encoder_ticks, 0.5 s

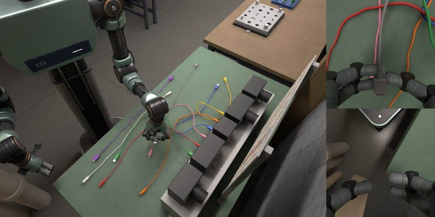R joints -14 15 125 15 -110 -41, 330 -280 88, 0 0 -100, 64 76 0, 21, tips 0 -20 130, 12 18 130, -12 19 131. L joints 3 -1 104 4 -105 -131, 436 211 61, 3 -9 -100, 67 74 -5, 8, tips 0 13 128, 12 -9 129, -12 -14 130. Torso joints 798. Base. Camera 842 21 954, -50 28 -82, 52 86 -2
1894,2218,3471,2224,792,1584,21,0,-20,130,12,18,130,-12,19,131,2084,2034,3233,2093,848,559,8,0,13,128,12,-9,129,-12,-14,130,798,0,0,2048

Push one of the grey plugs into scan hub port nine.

1893,2219,3472,2225,792,1585,21,0,-20,130,12,19,130,-12,19,131,2220,1984,3056,2018,951,976,0,0,-2,119,12,3,122,-12,-1,122,798,0,0,2048
